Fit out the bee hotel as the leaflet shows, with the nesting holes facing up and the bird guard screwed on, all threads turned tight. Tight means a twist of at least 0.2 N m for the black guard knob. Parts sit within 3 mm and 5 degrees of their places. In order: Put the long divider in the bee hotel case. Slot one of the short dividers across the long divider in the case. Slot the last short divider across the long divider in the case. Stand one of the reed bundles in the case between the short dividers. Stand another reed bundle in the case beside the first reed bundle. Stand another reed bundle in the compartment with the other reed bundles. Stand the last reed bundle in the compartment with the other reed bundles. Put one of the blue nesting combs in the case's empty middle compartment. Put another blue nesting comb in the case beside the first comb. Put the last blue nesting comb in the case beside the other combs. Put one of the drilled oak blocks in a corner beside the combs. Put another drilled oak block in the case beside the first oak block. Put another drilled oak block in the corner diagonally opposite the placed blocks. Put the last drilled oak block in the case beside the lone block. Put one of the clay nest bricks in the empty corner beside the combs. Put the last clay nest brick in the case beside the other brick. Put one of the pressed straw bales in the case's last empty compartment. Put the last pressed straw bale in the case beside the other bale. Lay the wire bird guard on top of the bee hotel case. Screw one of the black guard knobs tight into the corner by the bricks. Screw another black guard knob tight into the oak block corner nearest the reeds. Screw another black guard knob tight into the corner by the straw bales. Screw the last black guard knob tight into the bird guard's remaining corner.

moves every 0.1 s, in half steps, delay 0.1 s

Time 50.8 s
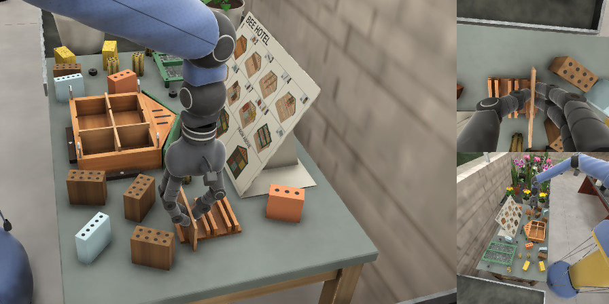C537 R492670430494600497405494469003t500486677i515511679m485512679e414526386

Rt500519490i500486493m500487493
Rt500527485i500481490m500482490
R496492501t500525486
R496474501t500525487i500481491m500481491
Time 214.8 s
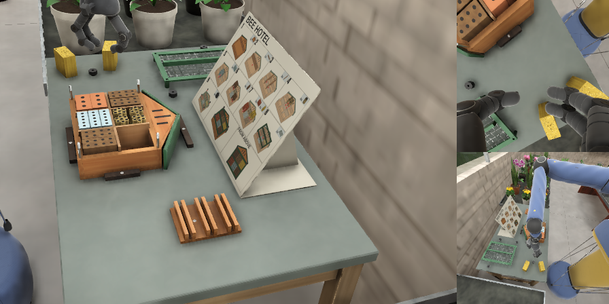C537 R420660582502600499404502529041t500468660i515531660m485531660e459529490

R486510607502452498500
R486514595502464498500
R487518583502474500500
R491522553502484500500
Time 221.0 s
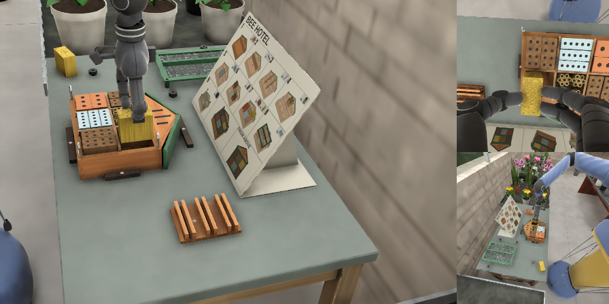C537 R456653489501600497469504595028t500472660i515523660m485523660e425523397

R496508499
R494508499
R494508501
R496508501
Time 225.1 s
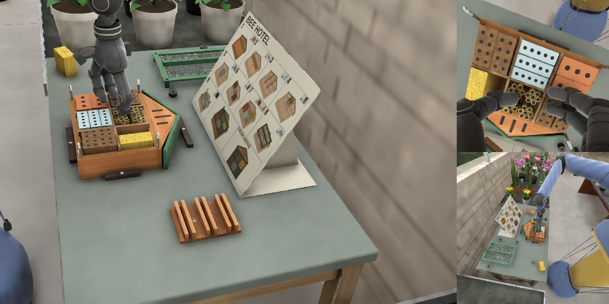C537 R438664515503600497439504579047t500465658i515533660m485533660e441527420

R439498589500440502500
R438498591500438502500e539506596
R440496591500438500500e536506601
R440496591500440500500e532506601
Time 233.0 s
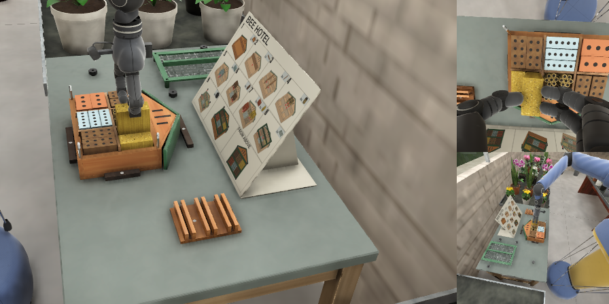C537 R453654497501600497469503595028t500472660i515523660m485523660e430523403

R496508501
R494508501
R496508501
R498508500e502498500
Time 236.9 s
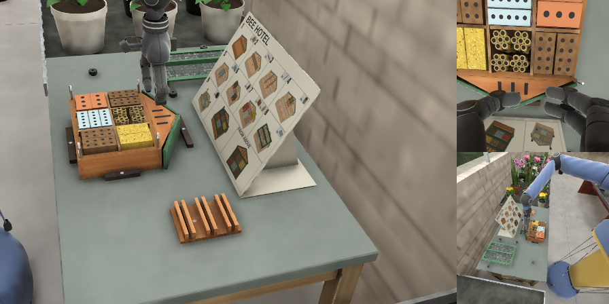C537 R464665531500600498470502595039t500469658i515530660m485530660e449528435

R533498607e531508598
R531500606502500500500e524512593
R531502604e521514596
R533498603e517508599
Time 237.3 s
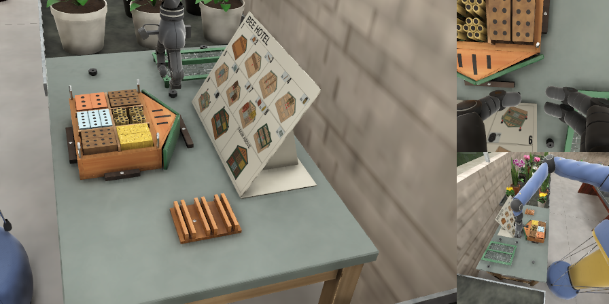C537 R471666554500600498470501595039t500469658i515530660m485530660e455529457

R529502604502498498500e514514601
R531500604e509516598
R531500606e503514600
R531502604502500500500e499514600
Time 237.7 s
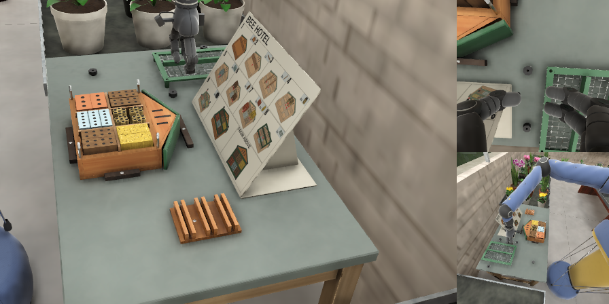C537 R478667577500600499469501595039t500469658i515530660m485530660e459531479

R531500604
R530506602502500498500
R529506598
R524510585
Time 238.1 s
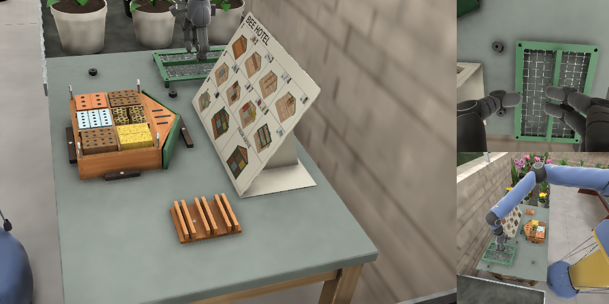C537 R485668600499600499469500595039t500469658i515530660m485530660e458534502

R517516562
R510522535
R503520512
R498510502
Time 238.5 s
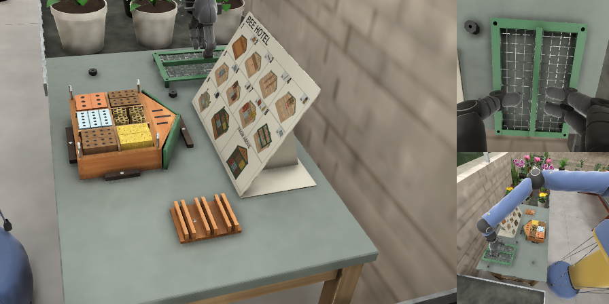C537 R489673611499600499469500595039t500469658i515530660m485530660e455538518

hold
hold
R494500501t500503500i500497500m500497500
R490506502502500500500t500505500i500495500m500495500
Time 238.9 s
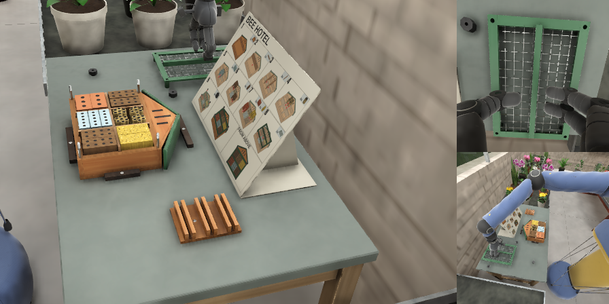C537 R489674611500600500469500595039t500469658i515530660m485530660e455539518

R488510503
R488510503i500495500m500495500
R492518502t500502500i500495500m500495500
R496528501t500502500i500495500m500495500e493520516
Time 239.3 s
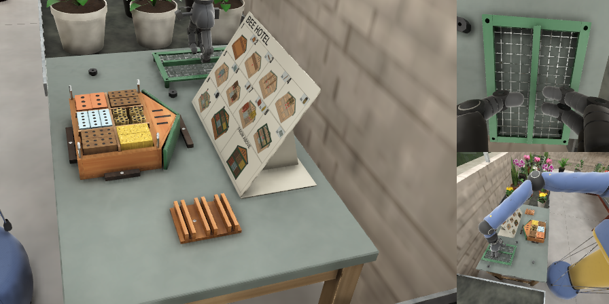C537 R487677612500600501469499595029t500474658i515525660m485525660e455541518

R496526501t500503500i500495500m500495500e495518515
R496516501t500503500i500495500m500495500
R498506498500502500500t500504500i500495500m500495500
Ri500495500m500495500
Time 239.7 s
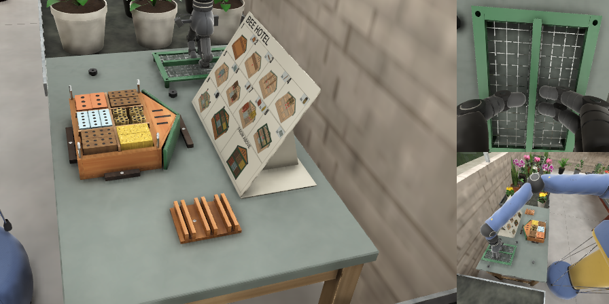C537 R487682612500600501469499595020t500477658i515519660m485519660e454544519

Rt500504500i500495500m500495500
Rt500504500i500495500m500495500
Rt500504500i500501500m500501500
Rt500504500i500501500
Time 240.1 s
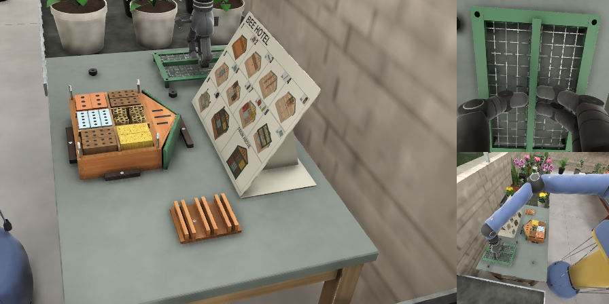C537 R487682612499600501470499595010t500481658i515514660m485514660e454544519

Rt500502499i500497499m500497499
Rt500507496i500491496m500491496
Rt500512492i500486493m500486493
Rt500513492
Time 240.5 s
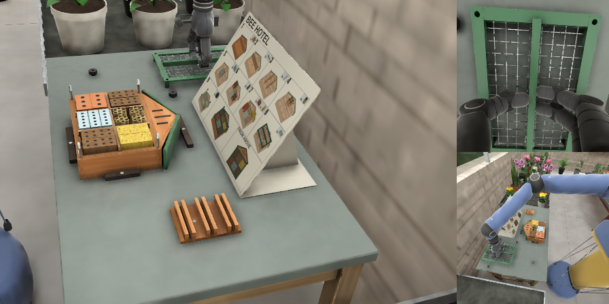C537 R487682612499600501470499595007t500483658i515513659m485513659e454544519

Rt500514492i500487494m500487494
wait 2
R498476498500498500500
R495452497
R488432484500490500500
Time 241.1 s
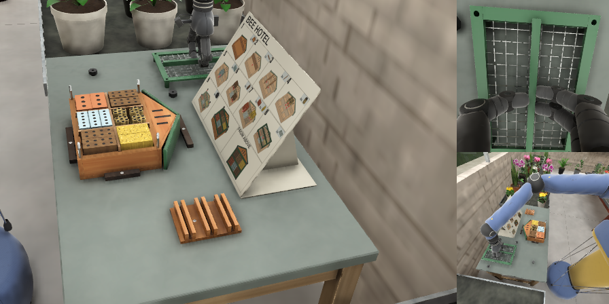C537 R487681611499600501469499595006t500484658i515512660m485512659e454543518

R478424466500482500500
R470430447500474500500e516448441
R463444432500466502500e514452432
R459462425498462502500e509462428
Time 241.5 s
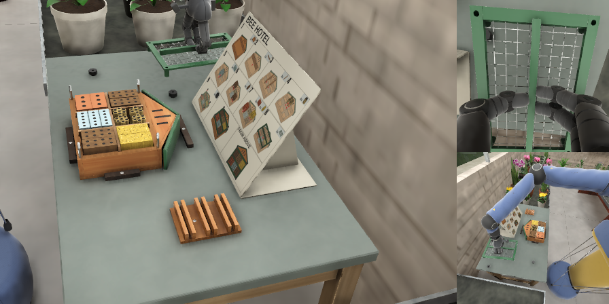C537 R484666604500600501458499591006t500484658i515512660m485512659e457532507

R458472419498462500500e507468427
R456482419498462502500
R458482419500462502500
R455492416500462502500
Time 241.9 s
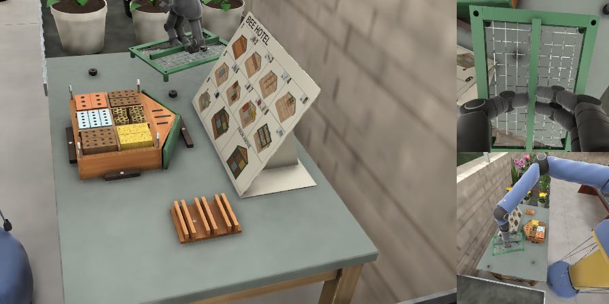C537 R476660587500600501434499575006t500484658i515512660m485512659e459524490

R457486415500462500500
R458488417498462500500e493476432
R458488417498462500500e491476430
R456486419500462502500e487482423
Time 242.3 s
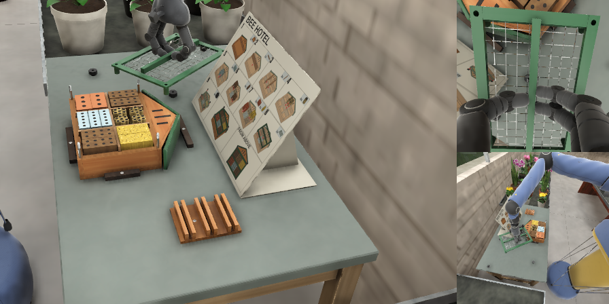C537 R467658569500600501416500554006t500484658i515512660m485512659e458520472

R456488418500464502500e485482421
R458488417498464502500
R456488418498462500500
R456488419500464500500
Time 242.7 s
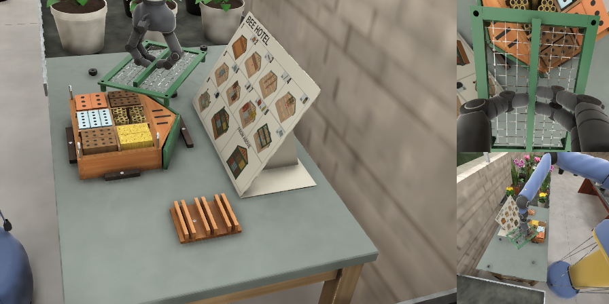C537 R458656550500600501404499528006t500484658i515512660m485512659e455515455

R456488419500464502500e470522406
R457490417498462502500e467522403
R457490415498462500500
R458488419500464500500
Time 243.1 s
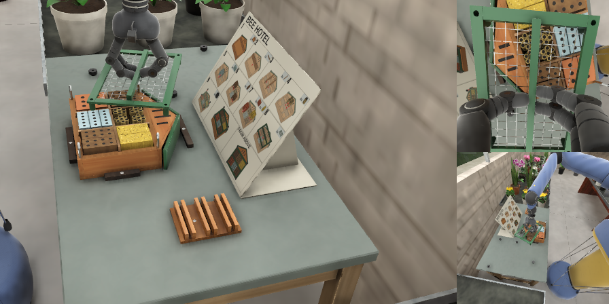C537 R450654532499600501400499500006t500484658i515512660m485512660e448517435

R456492419500464500500
R459490425500470500500e450522411
R465494432500478500500e452528420
R473504453498488502500e469522449
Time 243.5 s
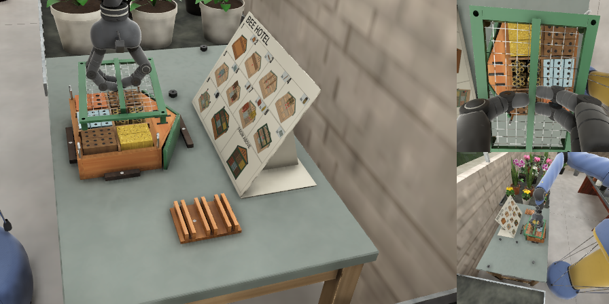C537 R441653515500600501403500474006t500484658i515512660m485512660e439518417

R487510478
R495510495
hold
R496496501
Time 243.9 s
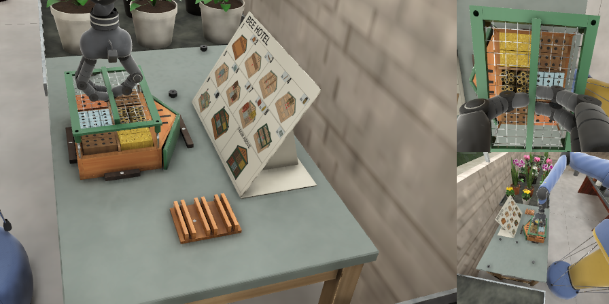C537 R438655508498600501405499469006t500484658i515512660m485512660e435521410

hold
hold
hold
R498498500
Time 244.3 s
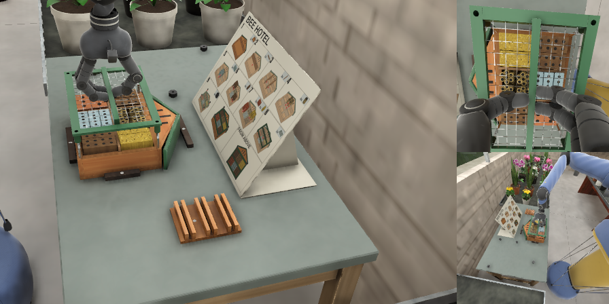C537 R438655508498600501405499469006t500484658i515512660m485512660e435521410

R498500500498500498500
R498502500496500499500
R496502501
R496504501
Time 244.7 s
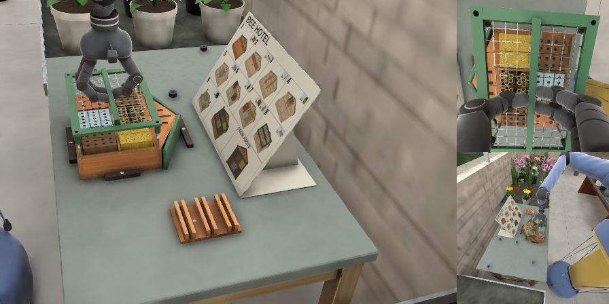C537 R438656508499600499405499469006t500484658i515512660m485512660e436521411

R496506501
R498508500
R498508500
R498508500
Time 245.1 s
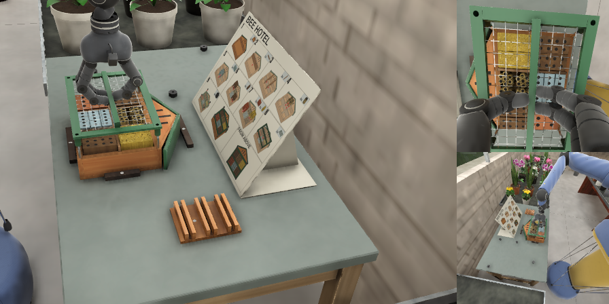C537 R438658508499600499405499469006t500484658i515512660m485512660e436522412

R496508501
R496508501
R498508500
R496496501
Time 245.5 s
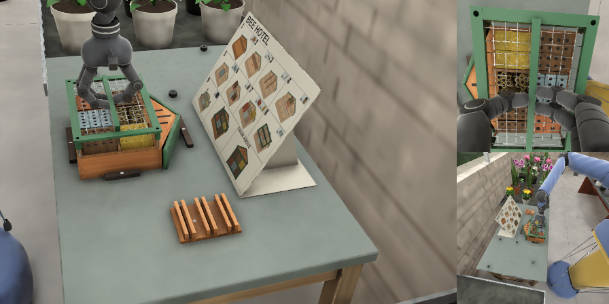C537 R438660508499600499405498469006t500484657i515512660m485512659e437523413

hold
hold
hold
hold
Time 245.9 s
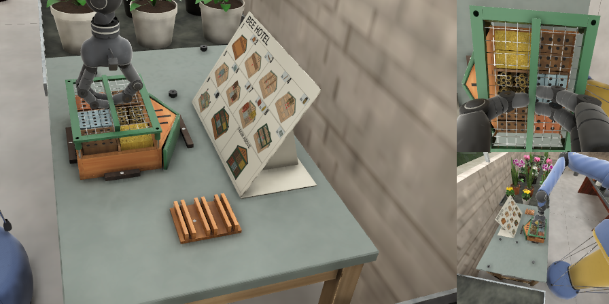C537 R438660508499600499405498469006t500484658i515512660m485512659e437523412

hold
R498492502
R498490502
R496490501
R496494501
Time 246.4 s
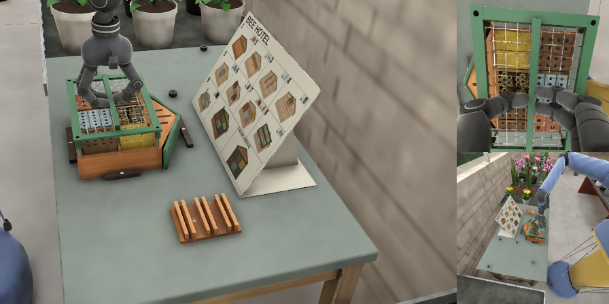C537 R438659508499600499405498469006t500484658i515512660m485512660e437523412

hold
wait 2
R498496502
R498498502
R498502502
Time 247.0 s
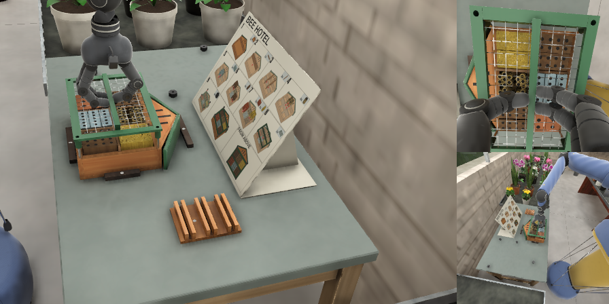C537 R438659508499600499405498469006t500484658i515512660m485512660e437523412

R496506501
R496508501
R498508500
R498508500
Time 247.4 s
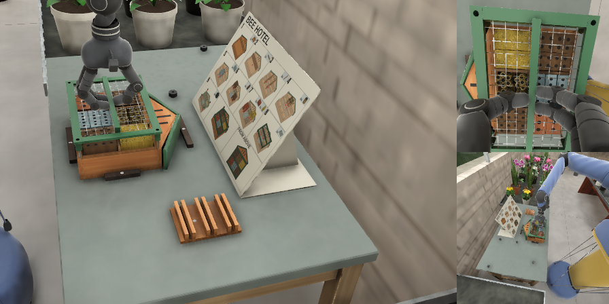C537 R438661508499600499405498469006t500484658i515512660m485512660e437524413

R498508500
R498508500
R496506501
R496506501
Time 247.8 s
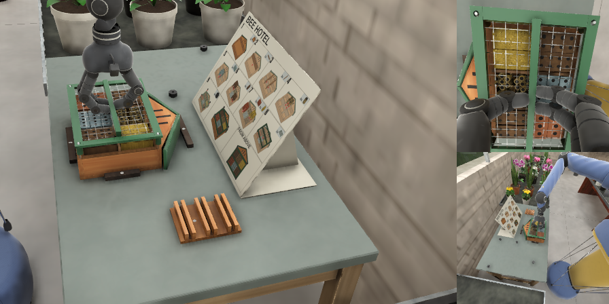C537 R439664508499600499405498469006t500484658i515512660m485512660e437525413

R496508501
R498508500
R498504500
hold
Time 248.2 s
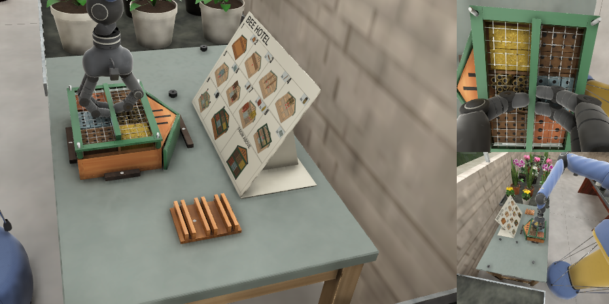C537 R438666508499600499405498469006t500484658i515512660m485512660e438526414

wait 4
R498496500
Rt500513493i500487492
hold
hold
R498498500t500507497i500493497m500493497
R498500500t500500499i500499500m500499500
Rt500499500i500501500m500501500
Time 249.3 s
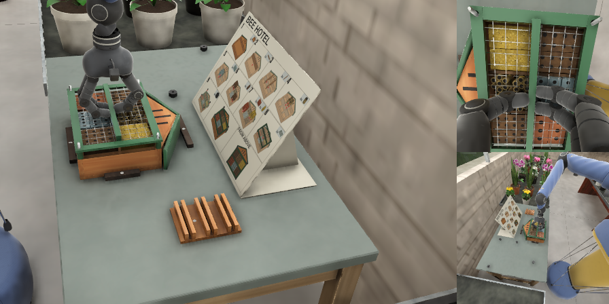C537 R438666508499600499405498469006t500483658i515512660m485512660e438527414

Rt500497500i500503500m500503500
R498496500t500497499i500504499m500504499
R498492500t500492500i500510500m500509500
R497476505t500488500i500514500m500514500
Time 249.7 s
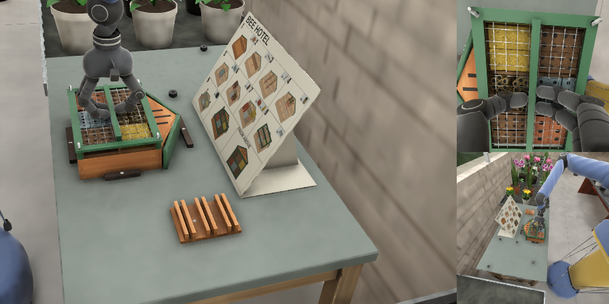C537 R439666508499600499405498469014t500480658i515516660m485516660e438527414

R491460514500498500500t500491500
R481462545500492500500t500495501m500507500e519484533
R470476578500486500500t500499501e541488569
R466486597498476500500e553496593
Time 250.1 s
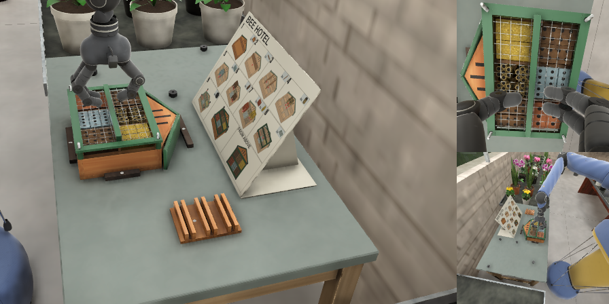C537 R436660514499600500406499465036t500470658i515528660m485528660e439524416

R462492600498466500500e551500602
R460496601500454500500e545504603
R460496599502446500500e538502602
R462496596502434500500
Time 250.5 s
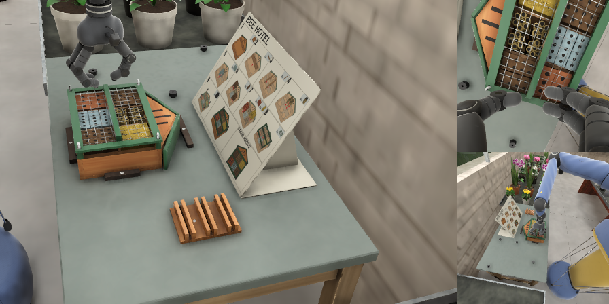C537 R428659535499600499420498440037t500470659i515529660m485528660e450523440

R462496598500424500500
R461496603500420500500
R461498603502418502500e518494613
R462500600502418502500
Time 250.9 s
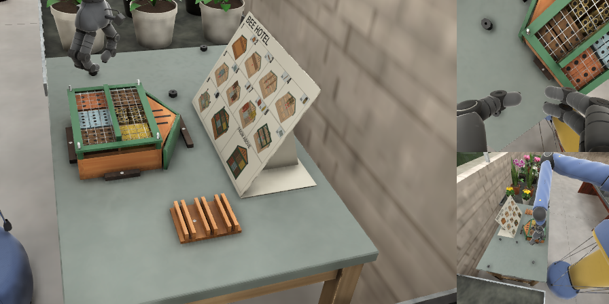C537 R420659557500600498465499406037t500470659i515529660m485528660e457524466

R464502598502422500500
R462510598502428500500
R463520594502438502500
R468540587502448502500e492526596
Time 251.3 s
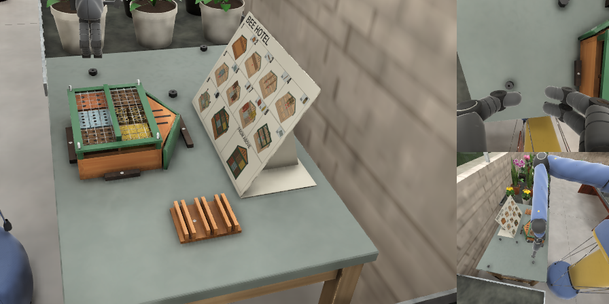C537 R412661578500600499521499402037t500470659i515529660m485528660e459523492

R473554573502460500500e490532586
R480564549502470500500
R489564525502480500500
R496550509502490500500
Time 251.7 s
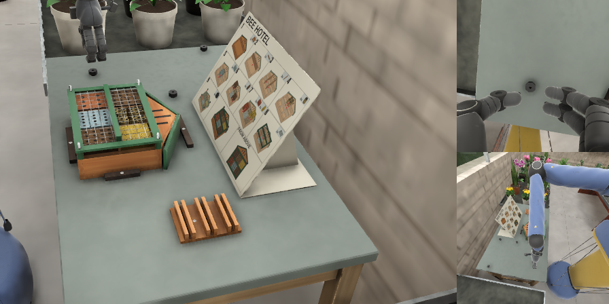C537 R407673592499600499548499412037t500470659i515529660m485528660e457530512

R497536503
R498516500502500498500
R498504500
hold
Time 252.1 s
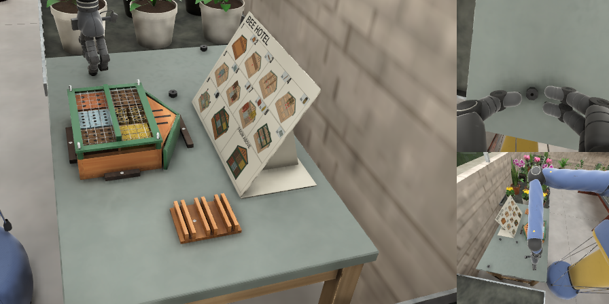C537 R407680593500600500550500414037t500470659i515529660m485528660e456536514

hold
R494506501500494500500t500506500i500496500m500496500
R491516504498490500500t500507500i500495500m500495500
R493524504i500495500m500495500
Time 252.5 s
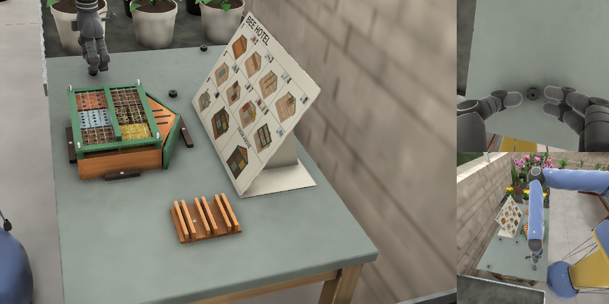C537 R407682593500600499553500415032t500472659i515527660m485527660e456537514

R497526503i500495500m500495500
R498524500t500502500i500495500m500495500
R498516500i500495500m500495500
Rt500503500i500495500m500495500
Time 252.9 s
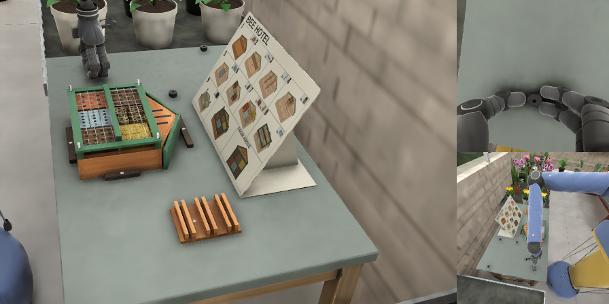C537 R406687593500600499554499416022t500477659i515521660m485521660e455541517

R498500500t500503500i500495500m500495500
Rt500503500i500495500m500495500
Rt500498500i500495500m500500499
Rt500501499i500498499m500498499
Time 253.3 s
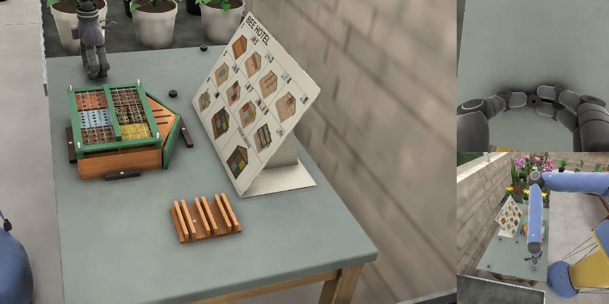C537 R406687593500600499554499416015t500479659i515516660m485517660e455541516

Rt500508496i500495497m500493497
R496500501t500514493i500491495m500489495
Rt500515492i500489494m500488494
R496496501t500515493i500488495m500487494
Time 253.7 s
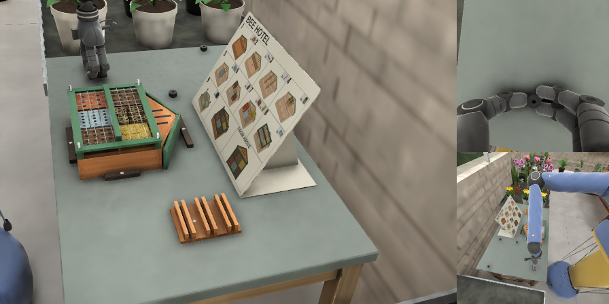C537 R406688593500600499554499416012t500481657i515515659m485515659e455542516

R498476498500498500500i500488494
R498454492500496500500
R499438466500490498500e513448464
R499434437500480498500e513438448
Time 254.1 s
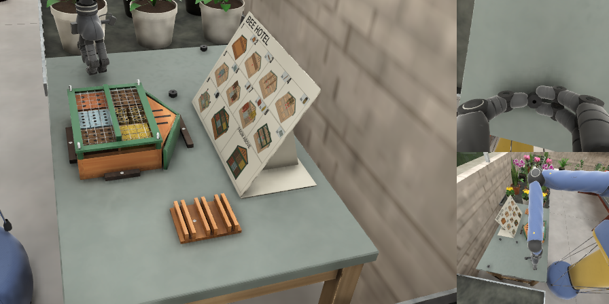C537 R406681592500600499556499417011t500482657i515515659m485515660e456538515

R500438414498464500500
R500450404498450500500
R502460397498438500500
R502466395496430501500
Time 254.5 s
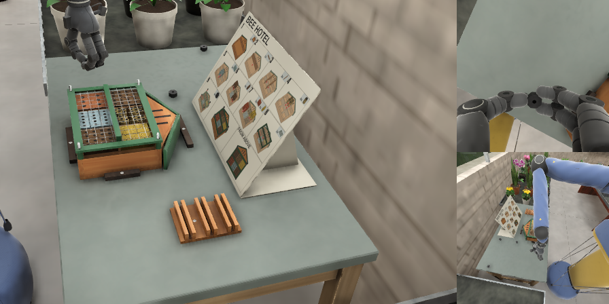C537 R407670572502600499578498438011t500482657i515515659m485515660e458525501

R500470396496426501500
R500472398498428498500e496458398
R500472396498436498500
R500472398498446498500
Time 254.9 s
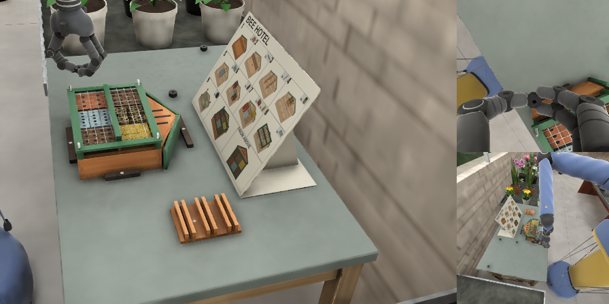C537 R408663549503600499599497487011t500482657i515515659m485515660e459516480

R498478406498460500500e479510365
R499482420498472500500e472536359
R499498447498484500500e476544399
R499508476e486536446
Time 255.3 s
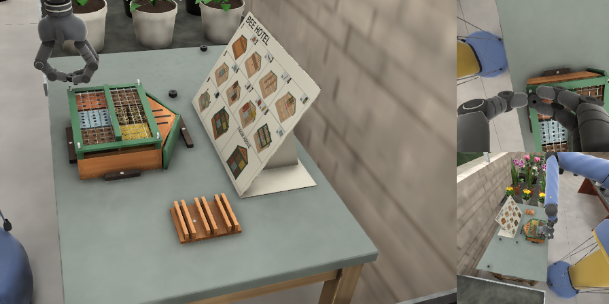C537 R409659530504600500599496515011t500482657i515515659m485515660e454517453

R499506494e495520477
hold
R496500501
hold
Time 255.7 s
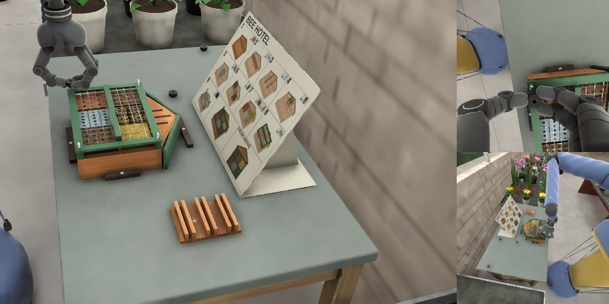C537 R409661528504600499599496516011t500482657i515515659m485515660e453522447

hold
hold
R497498505
R494500510502500500500e495514487
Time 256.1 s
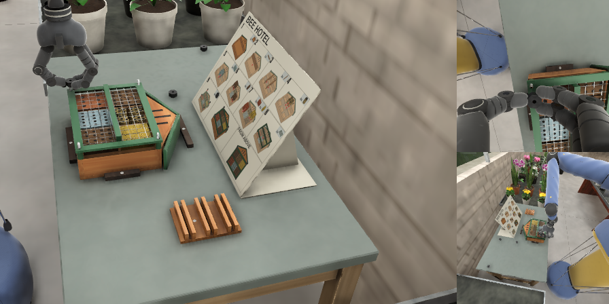C537 R409661528504600499599496516011t500482657i515515659m485515660e453521447

R492500510e496520482
R490500508502500498500e497520486
R490502510503500497500e496520489
R492502510e495522485
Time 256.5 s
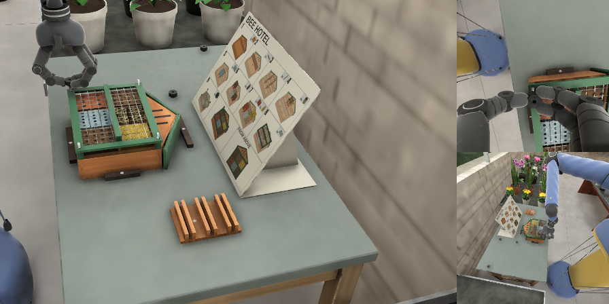C537 R408661530504600501599496516011t500482657i515515659m485515660e453524446

R493504506502500500500e492522483
R497498505e495508485
R496504501
R496504501
